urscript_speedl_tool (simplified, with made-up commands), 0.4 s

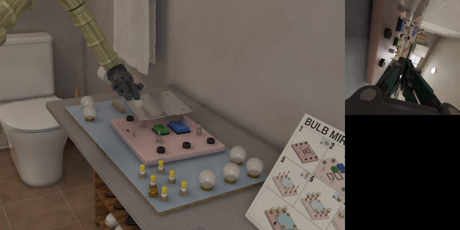R -127 546 1503, 35 9 -93, 4 -100 -8, 4. Camera 652, 1 38 93, 100 -4 0

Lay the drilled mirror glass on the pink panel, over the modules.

speedl(in_tool([0.045, 0.011, 0.184, 0.00, -0.04, 0.02]), a=5)
rq_move(255)
